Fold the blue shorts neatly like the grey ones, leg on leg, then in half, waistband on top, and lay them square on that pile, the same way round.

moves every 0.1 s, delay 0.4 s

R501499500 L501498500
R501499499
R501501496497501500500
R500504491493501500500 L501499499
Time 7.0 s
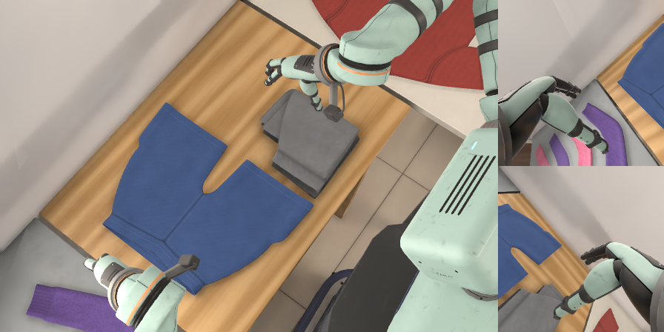C568 R522724375500600500417500555080t513490603i518589604m503590605e599678411 L452731295500600500583500445080t513510603i518411604m503410605e473706210

R500508485489502499500e495504501
R500511479484504499500e494505501
R500513473479505498500e493506501
R500514467474507497500e492507501
R501514461469510495500e491511502
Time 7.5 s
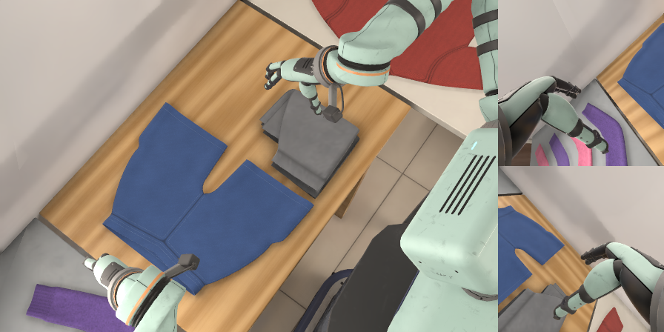C568 R522725373500600494417503556080t513490603i518589604m503590605e599679411 L452731295500600500583500445080t513510603i518411604m503410605e473706210

R502511456464514492500e491515504
R502507452459518489500e489517502
R501501450455522485500e489518503
R500495451452526479500e488519502
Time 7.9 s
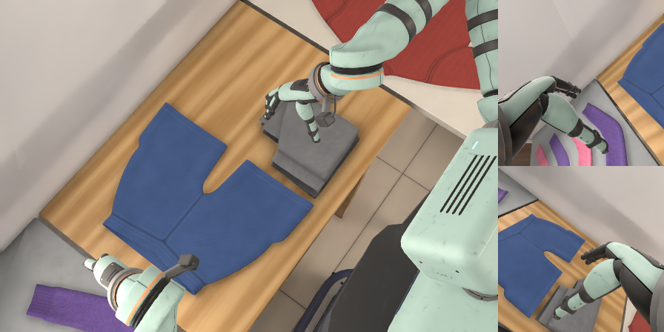C568 R521731360502593464422524558080t513490603i518589604m503590605e596681411 L452731295500600500583500445080t513510603i518411604m503410605e473706210

R496490455449530473500e488522502
R490485462446533468500e489523501
R484483471445536461500e489528501
R478485481444538454500e490530501
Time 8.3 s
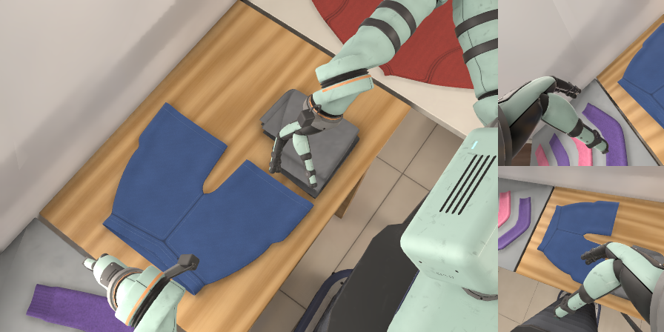C568 R521733338497556417446569548080t513490603i518589604m503590605e591688412 L452731295500600500583500445080t513510603i518411604m503410605e473706210

R473491492443539449500e491532500
R469501503442539445500e492533499
R468509512441539443500
R470513519442540444500
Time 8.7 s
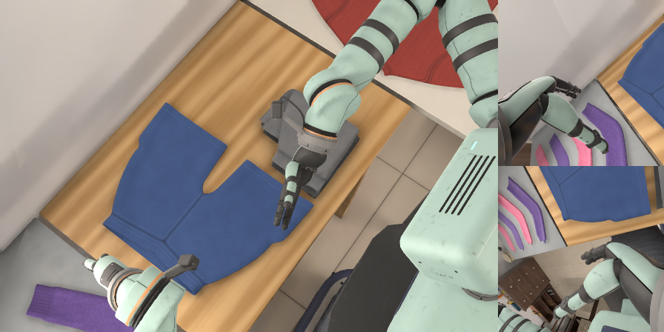C568 R513725320453485413509597478080t513490603i518589604m503590605e584700413 L452731295500600500583500445080t513510603i518411604m503410605e473706210

R475513523444540449500e495523496
R482512525448540455500e494516496
R491513525452539460500e494512496
R500519524457538463500e494511496
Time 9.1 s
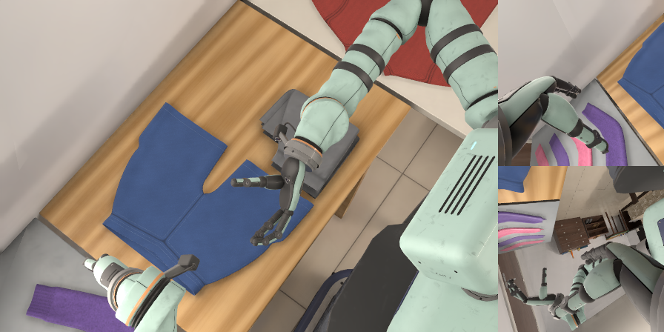C568 R499726323406491466530531410080t513490603i518589604m503590605e581710412 L452731295500600500583500445080t513510603i518411604m503410605e473706210

R507523522461538466500e494510496
R515525520466538468500e494509496
R522524518472536471500e494508496
R527522515478534474500e494508496
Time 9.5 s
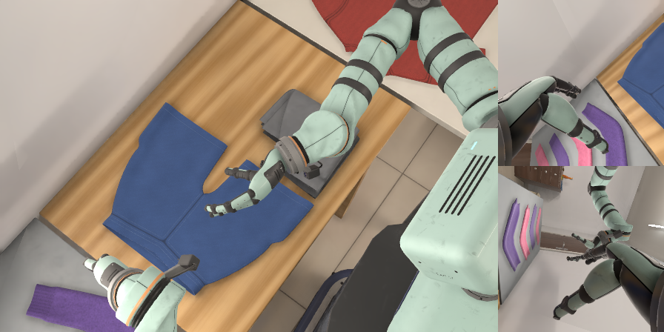C568 R491734335414551507465453419080t513490603i518589604m503590605e579717411 L452731295500600500583500445080t513510603i518411604m503410605e473706210

R528518513483532477500e493507495
R529514511488529480500e493506495
R529511511492526483500e494506496
R526507510495522486500e495505496
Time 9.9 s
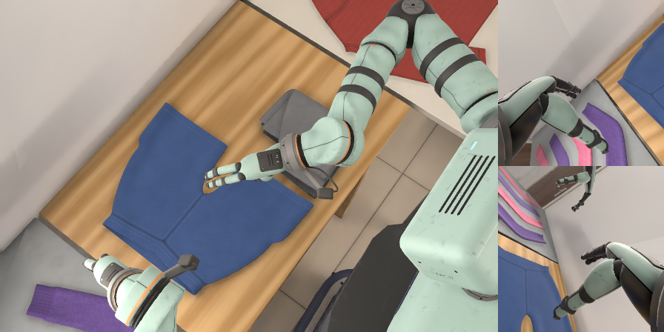C568 R498747344455589506412456483080t513490603i518589604m503590605e577721409 L452731295500600500583499445080t513510603i518411604m503410605e473706210

R523503508498519489500e494505496
R520501507500516492500e495504496
R516499506501512494500e496504497
R513497505501509496500e497504498
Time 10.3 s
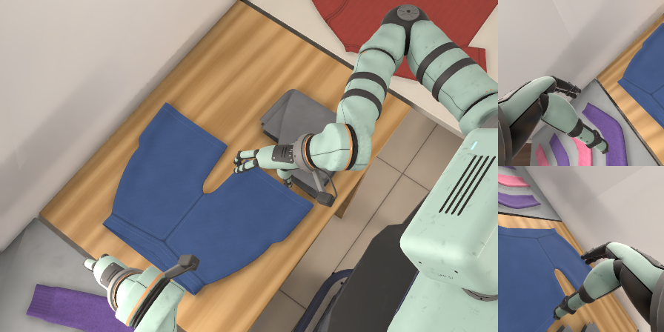C568 R511754349485599499406486531080t513490603i518589604m503590605e575724408 L452731295500600500583499445080t513510603i518411604m503410605e473706210

R510497504501507497500e497503498
R508497503501505498500e498503498
R505497502501503499500e499503498
R504498501501502499500e499502499
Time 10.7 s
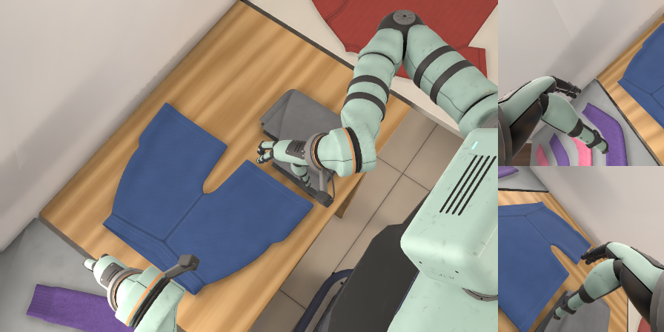C568 R520756352497600498415498553080t513490603i518589604m503590605e574726406 L452731295500600500583500445080t513510603i518411604m503410605e473706210

hold
hold
hold
hold
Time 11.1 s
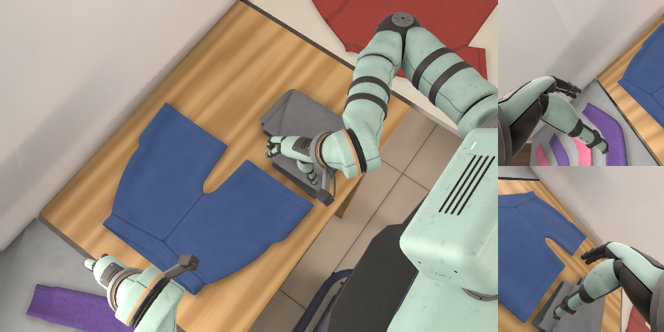C568 R523755354500600499420500560080t513490603i518589604m503590605e573727406 L452731295500600500583500445080t513510603i518411604m503410605e473706210

hold
R502497499
hold
R502498500
hold
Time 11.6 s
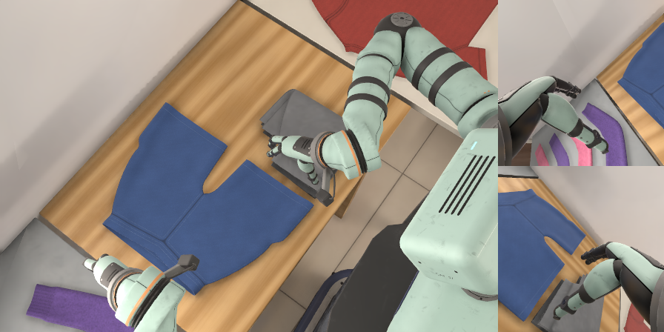C568 R523755354500600500420500561080t513490603i518589604m503590605e573727406 L452731295500600500583500445080t513510603i518411604m503410605e473706210

hold
R501499499t500502501i500498501m500498500 L503500501t500498501i500502501m500502500
R502501498t500506501i500496501e500500500 L505503502t500494501i500504501
R502503498t500502501i500498501m500498500e500499500 L507508504t500498501i500502501
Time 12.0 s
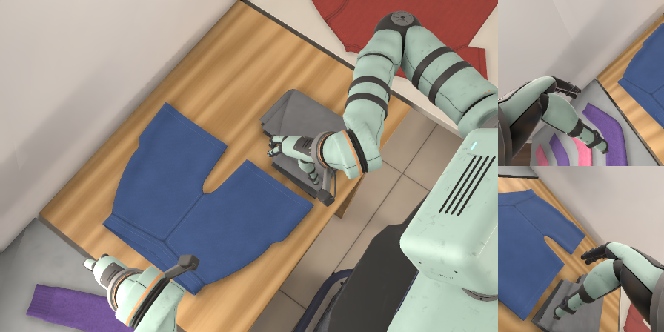C568 R523755354500600500420500561080t513490603i518589604m503590605e572726406 L452731295500600500583500445080t513510603i518411604m503410605e473706210

R503505497t500506501i500495501m500495500 L509511506t500494501i500506501m500504500
R503507496t500514503i500490502m500492500e499502499 L511515507500501500500t500487503i500511502m500507501
R503508496t500503500i500496500m500496500e499501499 L513518509t500497500i500504500m500504500
R503510495t500503500i500499500e499501499 L514521509t500497500i500499500m500501500
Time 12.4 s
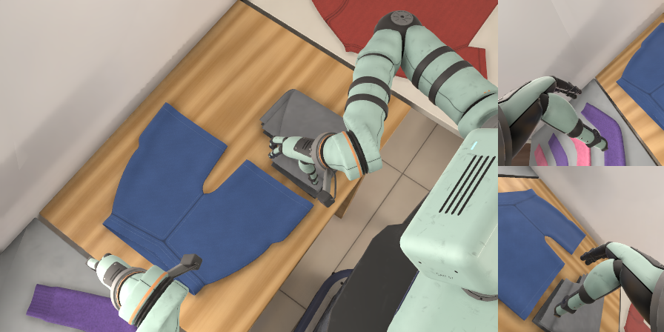C568 R524756353500600500420500561080t513493604i518586605m503588605e572726406 L453732296500600500583500445080t513507604i518414605m503412605e473707210

R504511495t500509500i500496501m500498501e499501499 L515523510500501500500t500490500i500504501m500502500
R504512495t500499499i500499499m500497500e499506498 L516524510t500501499i500501499m500503500
R503513495t500505500i500496500m500496500 L515525510501501500500t500495500i500504500m500504500
R503513495t500495499i500505499m500499500 L515526510t500505499i500495499m500501500
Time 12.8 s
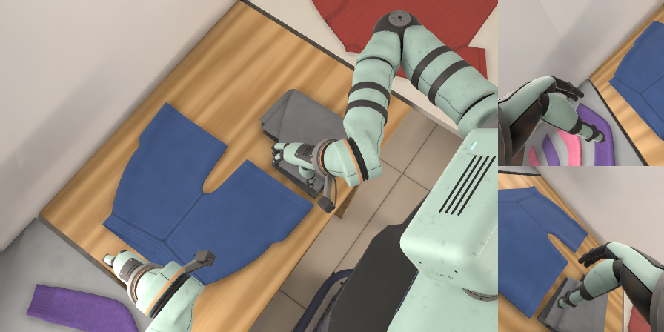C568 R524760352500600500420500561067t513501606i518579606m504582605e572726406 L458740299500600499583499444067t513499606i518421606m503417606e472711212

R503513495t500500499i500499499m500496500 L515527509500501500500t500500499i500501499m500505500
R503514495500500501500t500504500i500496500m500497500 L513526509i500501499
R503514496t501518499i500487500m500493499 L512526508500501500500t500498499
R503514497t500501500i500499500m500497500 L511525507t500499500i500501500m500501500
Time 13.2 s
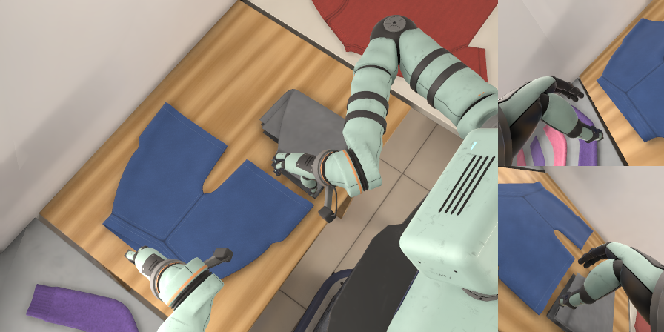C568 R525766350500600500420500561061t513504605i518577606m504579605e571728405 L464752304500600500582500443062t513496605i518423606m504420606e471718216

R503513497t500499499i500498499m500496500 L510524506500501500500t500489500i500507500m500504499
R503512497 L508523505500502501500t500497500i500502500m500502500
R502511497t500500499i500499500m500498500 L507521504t500497500i500505500m500505500
R502511498t500502500i500499500 L505519502t500496500i500503500m500502500
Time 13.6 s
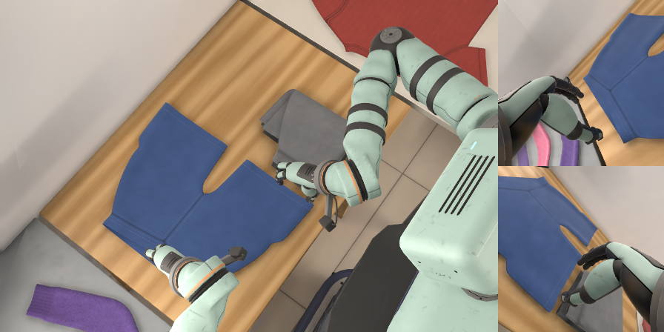C568 R526773348500600500420500561048t513512605i518571606m504574605e572734403 L469765307500600500582499442059t513496604i518423605m504424606e471727221

R502510498t500510500i500494500m500497500e507513496 L504517502501501500500t500487499i500509500m500505500
R501508498t500502500i500496500m500496500 L504515502t500498500i500503500
R501507499t500510499i500494499m500496499 L503513501t500494500i500505500m500504500
R501506499t500498500i500499500m500498500 L502510500t500505500i500500499
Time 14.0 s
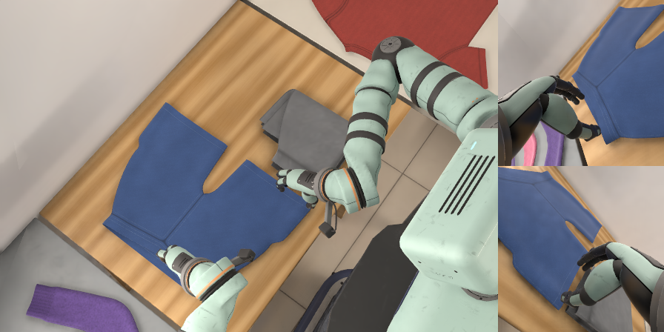C568 R527779347500600500420500561050t513508604i518572605m504572605e574739402 L472775310500600499580500441050t513491605i518428605m504428605e473735223

R501504499m500499500 L501507500500501500500i500499500
R501502500 L501505500i500499500
R501501500 L501503500
hold
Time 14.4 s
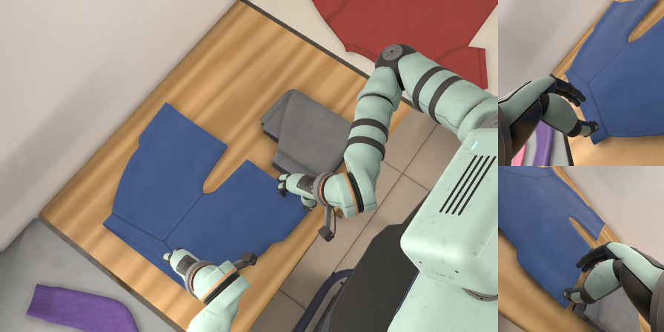C568 R527783347500600500420500561038t513516604i518566605m504568605e576744400 L473782310500600500580500440038t513484604i518434605m504433605e476740223

hold
hold
hold
L501498499
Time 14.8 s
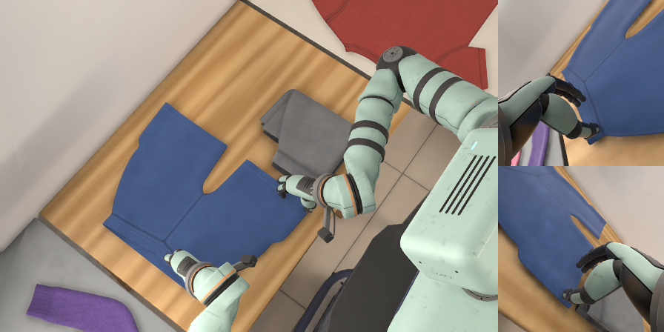C568 R527785347500600500420500561042t513512604i518567605m504567605e577745400 L473785310500600500579500439042t513488604i518433605m504433605e476742222

L502497499
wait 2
L501498500
hold
R501499500
R501501500 L501501500
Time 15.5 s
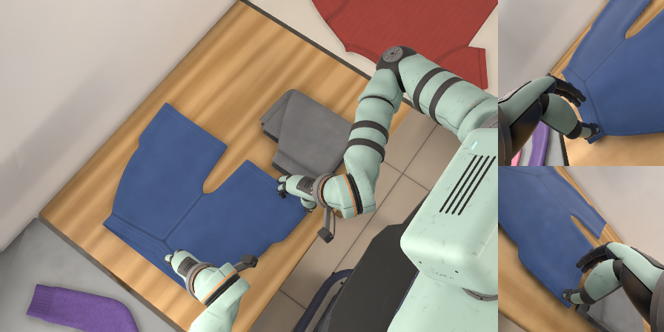C568 R527785347500600500420500561042t513512604i518567605m504567605e577745400 L474784310500600500579500439042t513488604i518433605m504433605e476742222

R501504499 L501504500
R501505499 L501503500
R501505500 L501501500
R501504500 L501500499
R501503499 L501501499
R501502499
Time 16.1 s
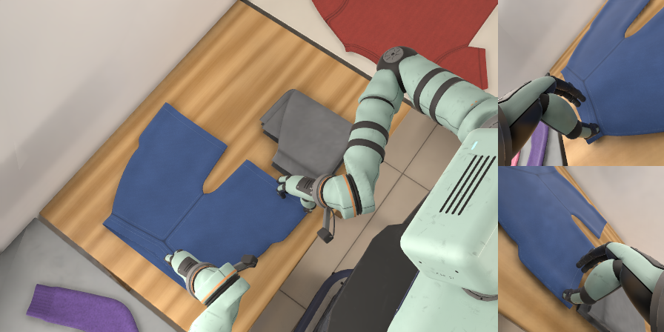C568 R527786347500600500420500561042t513512604i518567605m504567605e577746400 L474786310500600500579500439042t513488604i518433605m504433605e477742222

R501502500
R501501500 L501499500
R501500500
R501501499 L501500500
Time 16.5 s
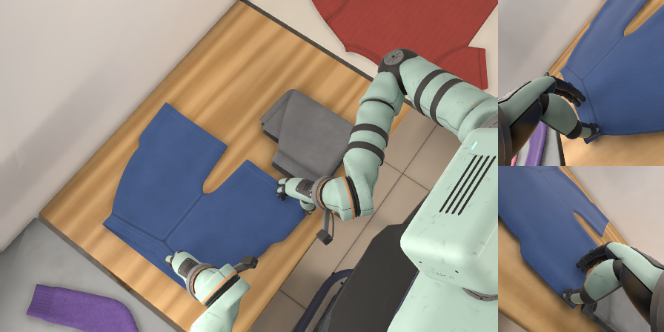C568 R527788347500600500420500561042t513512604i518567605m504567605e578747399 L474787310500600500579500439042t513488604i518433605m504433605e477743222

R501502499
R501502500
R502502500 L500500500
hold
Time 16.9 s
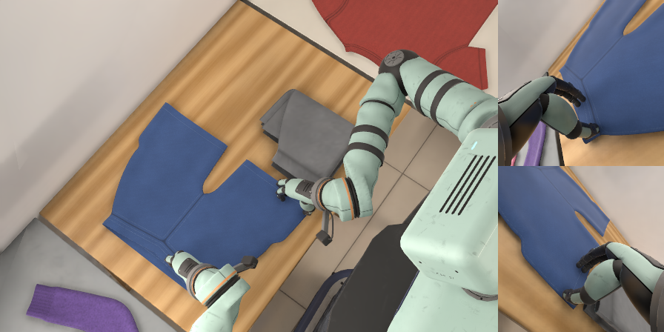C568 R527790347500600500420500561042t513512604i518567605m504567605e579747399 L474787310500600500579500439042t513488604i518433605m504433605e477743222

hold
L501500500
Rt499500500m500500501
hold
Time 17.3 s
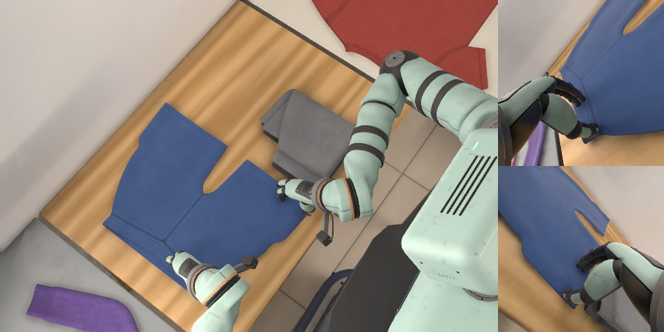C568 R527790347499600500420499561042t513512604i518566605m504567605e579748399 L474788310500600500579500439042t513488604i518433605m504433605e477743222

L501499500
hold
Rt500500501m499499501
hold
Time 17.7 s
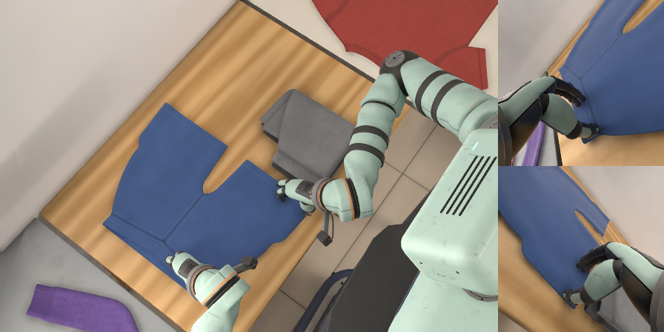C568 R527790347499600500420499561042t513512604i518566605m504567605e579748399 L474788310500600500579500439042t513488604i518433605m504433605e477744222

L501501500
Ri501501500 L501502500
L501501500
L501500500
L501500500
Rt500500499
L501500500
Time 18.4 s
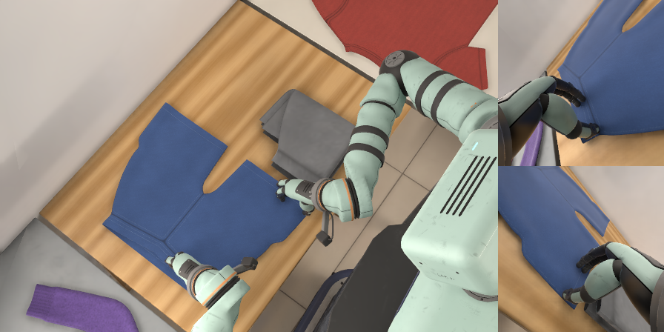C568 R526790347499600500420499560042t513512605i518566605m503567605e579748399 L474789310500600500579500439042t513488604i518433605m504433605e478744222

Rt500499499i499500500
Ri499500501 L501500500
hold
Rm501500500 L501501500
hold
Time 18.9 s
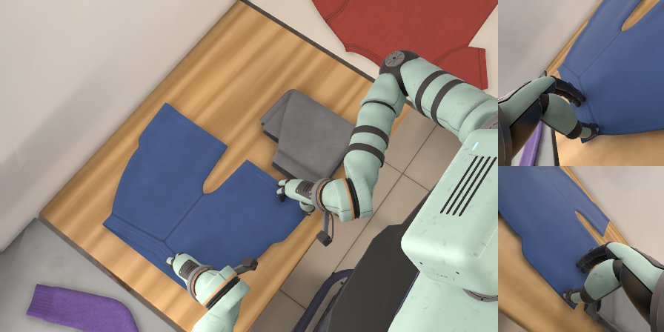C568 R526790347499600500420499560042t513512604i518567605m503567605e579748399 L474790310500600500579500439042t513488604i518433605m504433605e478745222

Rt500500501
hold
Ri500500499 Lt500500501m499500501
hold
Lt500499501
Rt500501500m499500500
Rt500502500i500498500m499498500 Lt500499500
R501502500t500508499i500495500 L500501500t500493499i500504500m500503500
R500502501t501518497i499489499m500494499 L499501501t501485497i500509499m500505499
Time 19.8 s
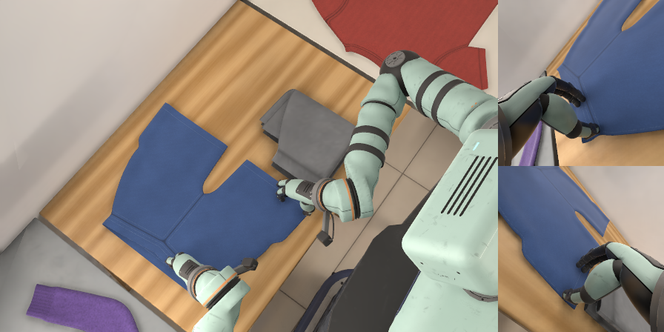C568 R527790347499600500420499560042t513512605i518567605m504567605e579748399 L474790310500600500579500439042t513488605i518433605m503433605e478745222

Rt502530492i499481496m500490498 Lt502474493i500517497m501510498
R500501501t503531488i499478494m500487497 L500500501t503472491i500519495m501511497
R500501500t502518493i500484496 L500500501t501483495i500513497
R500500500t500505498i500492498m500494499 L500500500t500495499i500505499m500505500
R500500500t500498502i500496500m500499501 L500500500t499501501i499501500m500501501
R500501501t499490504i500502501m500502502 L499500501t498509503i500497502m499499502
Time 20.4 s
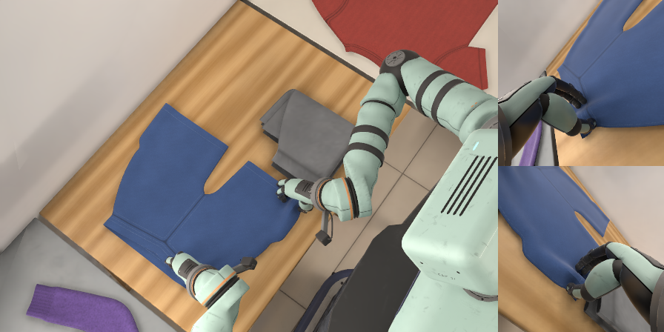C568 R526790347499600500420499560020t514528602i518559604m503561604e579747399 L473790310500600500579500439022t514475603i518442604m503438604e478745222

R500502501t498483505i500507502m500505502 Lt498514504i500494502m499497502
R499502501t498485504i500506502m500503502 L499501501i500495502m500498502
Rt498488503i500507502m500504502 Lt499509502i500495501
R499502501t499495502i500503502m500501502 L499502501t499503501i500499501m500501501
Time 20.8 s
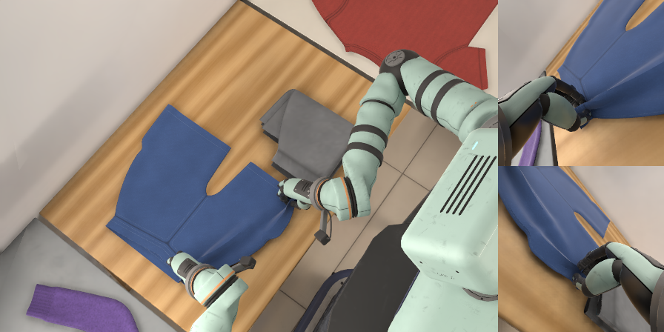C568 R526790347499600500420499560001t515538599i518551603m503553603e579747399 L473790311500600500579500439005t515465601i518449603m504445603e478745223

R499502501t500502501i500501501m500501501 L499502501t500496500i500501500m499500500
Rt501513497i500494498m500497499 L499502501t501489497i500506498m500502499
R499502501t502524491i500487495m500493497 L499502501t502478493i500512496m500505498
R499502502t504531485i499481492m501490496 L499501501t503471487i500517493m500508497
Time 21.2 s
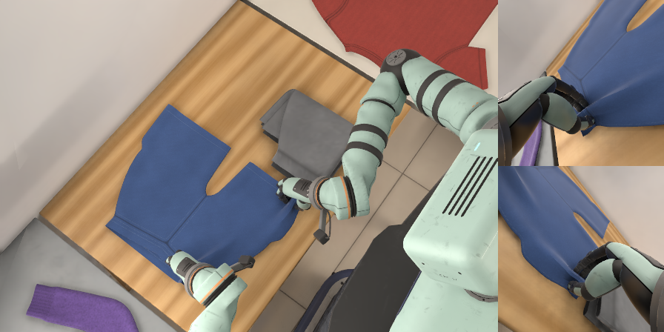C568 R525790348499600500420499561016t513525603i517553604m503555604e579747400 L472790311500600500579500439018t513476604i517446605m504445605e478745223

R499500501t504526485i499482492m501491496 L499500501t504470483i499519491m500510496
R500500501t504526484i500481491m500491497 Lt504471481i498520490m501510496
Rt505528482i500479490m500491497 L499501500t504469480i498521489m501510496
R500501501t504529481i499478489m500490496 Lm501510496
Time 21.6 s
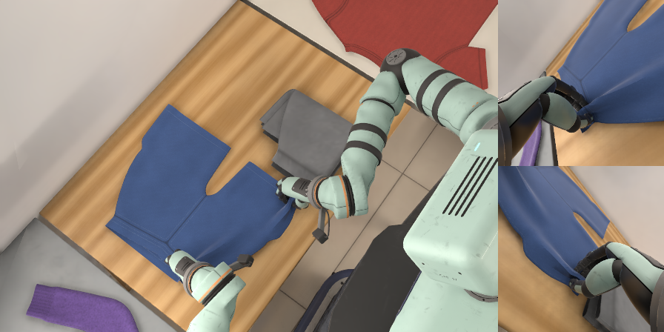C568 R525790348500600500420500561004t513534602i518549603m503552603e579747400 L472790312500600500579500439006t514468602i517451603m503448603e478745224

R499501501t505530481m501490496 L499501501t504469480i498523489m500511496
Rt505531480i499477488m501489495 L498501501t504468479
R499502501 L498502501i499524488m500511495
R498502501t504532479i498476487 Lt505466478i499524487m500511495
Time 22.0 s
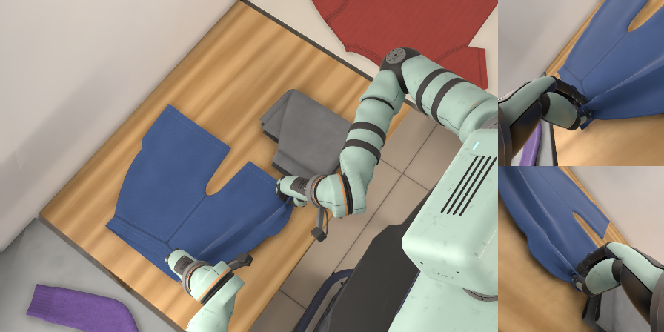C568 R524790349499600500420500561000t514536601i517549603m503549603e579746400 L471790312500600500579500439002t515465602i519451603m504450603e478745224

R499501501m499489495 L499502500
Lm501511495
Rm499488495 L499501500i499524487
R500502500
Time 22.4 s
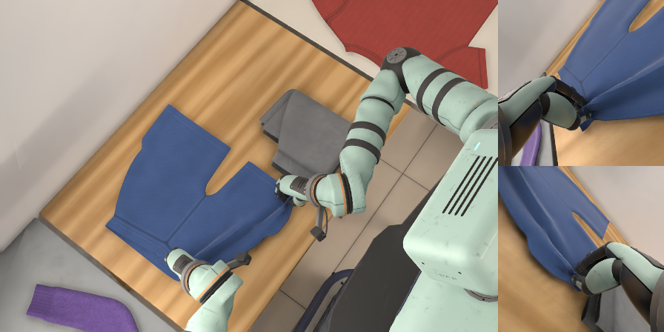C568 R524790349499600500420499560000t514536602i518548604m505548603e579746400 L471790313500600500579500439001t514466602i517452604m503452603e477745224

Ri498475487m500488494 Lm501511494
R500501500
Rt505533478
hold
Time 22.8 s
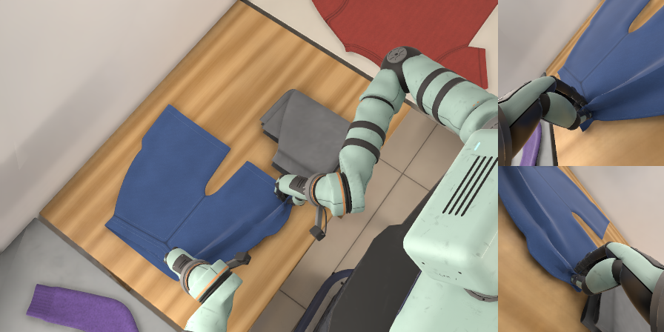C568 R524790349499600500420499560000t514536602i518548604m504548604e579746400 L470790313500600500579500439001t514466603i517452604m504452604e477745224

Ri499475486
hold
R501501500
R501498500 L500500500
R500494501500500499500t505534477 L500498500499500499500
R500490501499500498500m502488494 L500496500
R500486500 L500494500499500499500
R499482501499500499500 L500491500499500498500
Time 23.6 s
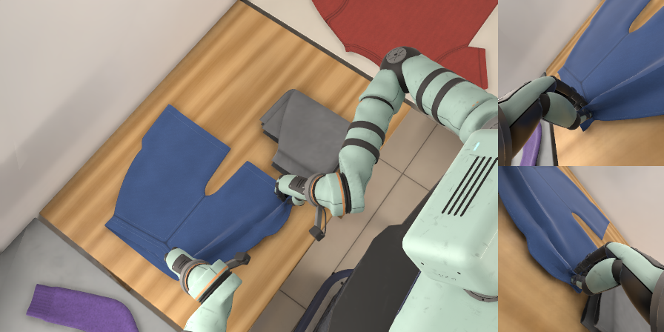C568 R523790349499600500420499560000t514536602i517548605m502547604e579746400 L470790313500600500579500439001t515466603i517452604m505452604e477745224

R498481502498500498500i499474485 L500490501498500498500
R497480503498501497500 L499490501498500498500i499525486
R495479504498500497500 L498490502498500498500
R493479505498500498500 L497490503498499497500
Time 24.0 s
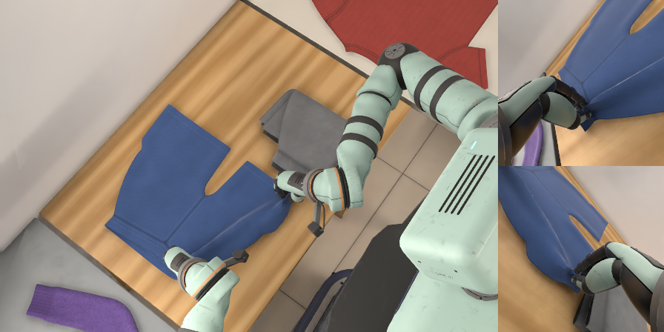C568 R523786349501600499420502560000t514536602i517548605m504547604e578744401 L470788313502600499579498439001t515465603i517452604m505452604e477744225

R492479506498500498500 L497490503498499497500
R492480507499500497500 L496490503498500498500
R491481507499500498500 L496490503499500498500t504465477
R490482508498500498500 L496491503499500498500
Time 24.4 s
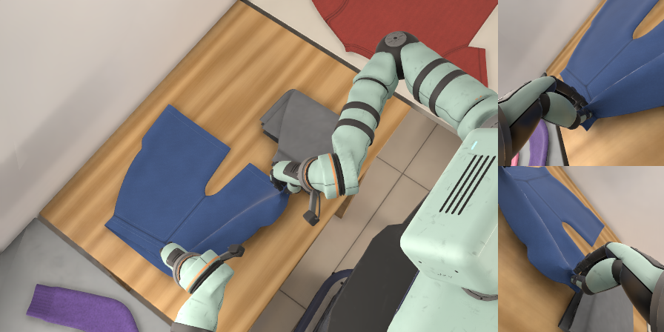C568 R521777351505600495421507560000t514536602i518548605m504547604e575738403 L469785314505600496579493439001t515465603i518452604m505452604e475741226

R489483509498500497500 L495491504498500498500
R488484510498500498500 L495492505498500498500m499512495
R487485510498500498500 L494493505498500497500
R486486511498500498500 L494493505498500497500m500512494
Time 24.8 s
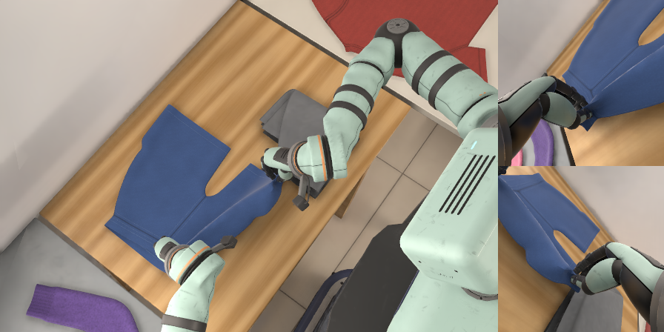C568 R517769354509599493421511560000t514536602i518548605m504547604e573730405 L467781315509599493579489440001t515465603i518452604m505452604e473738229

R486487511498500498500 L494493505498500498500i498526486
R485488512499500498500 L493494505498500498500
R484490512499500498500e495500497 L493494505499500498500t504464476
R484491512498500498500e495503496 L493495505499500498500m500512494
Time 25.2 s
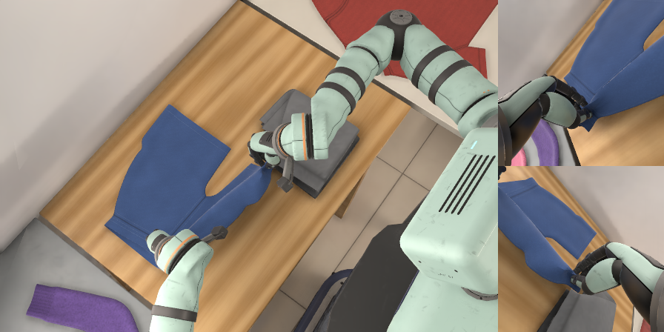C568 R511762359513599490421516560000t514536602i518548605m504547604e572725406 L465778317514599490578483440000t515465603i518452604m503453604e472735232

R484493513498500498500 L493495505498500498500
R484494513498500498500 L493496506498500498500
R484495513499500498500 L493497506498500498500
R483496514499500499500 L492497506498500498500
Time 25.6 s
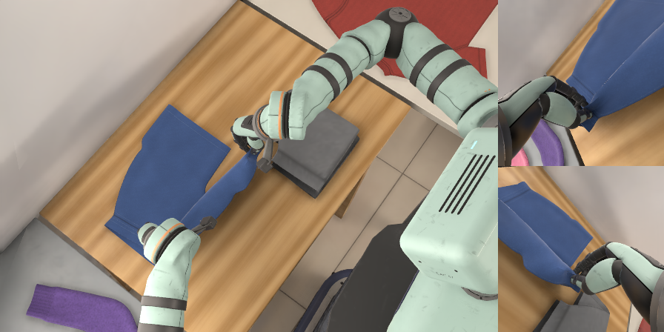C568 R503758365517598487422521559000t514536602i518548605m504547604e570723405 L461776320517598488578479441000t515466603i518452605m504453604e471733236

R483498513498500499500 L492498506499500498500
R484500513498500498500 L493499506499500498500
R484501513499500498500 L493499505498500498500
R483502513499500498500 L493500505498500498500
